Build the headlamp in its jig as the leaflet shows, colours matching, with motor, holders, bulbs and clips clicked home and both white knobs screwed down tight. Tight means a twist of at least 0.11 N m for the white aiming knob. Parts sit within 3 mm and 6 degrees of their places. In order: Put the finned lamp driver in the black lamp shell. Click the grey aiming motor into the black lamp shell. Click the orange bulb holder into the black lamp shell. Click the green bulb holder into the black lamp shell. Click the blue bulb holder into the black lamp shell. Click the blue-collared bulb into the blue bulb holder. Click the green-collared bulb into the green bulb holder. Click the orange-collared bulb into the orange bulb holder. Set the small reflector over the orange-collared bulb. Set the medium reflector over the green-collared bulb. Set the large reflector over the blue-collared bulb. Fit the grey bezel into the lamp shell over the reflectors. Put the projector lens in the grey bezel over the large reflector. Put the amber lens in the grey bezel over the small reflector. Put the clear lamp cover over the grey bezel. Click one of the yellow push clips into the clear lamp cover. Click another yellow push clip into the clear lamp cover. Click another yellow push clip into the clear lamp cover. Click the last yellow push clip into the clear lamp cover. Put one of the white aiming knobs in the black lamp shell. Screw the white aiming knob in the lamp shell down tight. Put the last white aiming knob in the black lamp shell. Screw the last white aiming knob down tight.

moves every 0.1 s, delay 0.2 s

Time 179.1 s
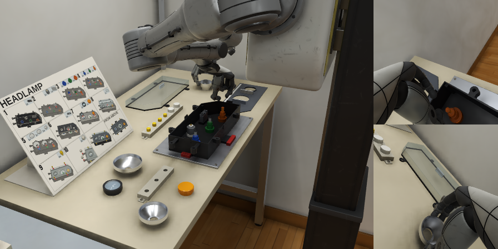C528 R520666664500600500400500500050t513517634i525583635m506583635r489544568e592560619 L531649580500600500422500437012t516469623i518429624m507453579r489457571e472575490

Rt500512499r500500497
Rt501512499i499494500m500494499r500501497
Rt501512499r500501497
R501498499t501512498r500501497
Rt501512499r500501498
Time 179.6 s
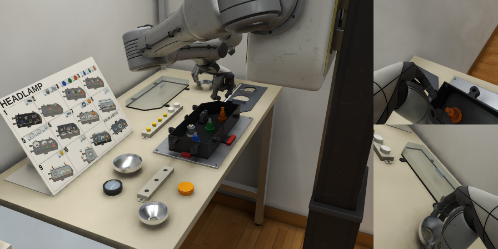C528 R520666664500600500400500500050t513517634i526582636m507582635r489545563e592560619 L531649580500600500422500437012t516469623i518429624m506453580r489456571e472575490

Rt501512499
Rt501512499r500502499
Rt501512499
Rt501512498 Li500499501m500500501
Rt501512498 Lt498507506i499490508m500499512
Rt501512498 Lt495522512i501476512m499485537
Rt501512499 Lt493534510i505469510m498461550
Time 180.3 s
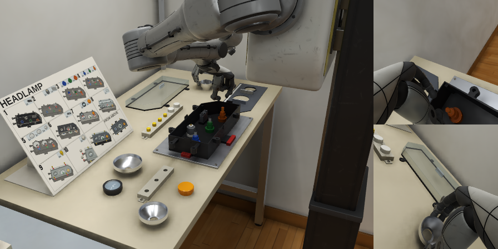C528 R520666664500600500400500500049t513517634i526582636m507582635r489547560e592560619 L531649580500600500422500437015t516470624i518425627m507454583r489456571e472575490

Rt501512499 Lt495531504i508472503m500440539
Rt501512499 Lt497519499m501456518
Rt501512499 Lt499509498i503494498m502472502
Rt501512499 Li501497499m501489499
Rt501512499
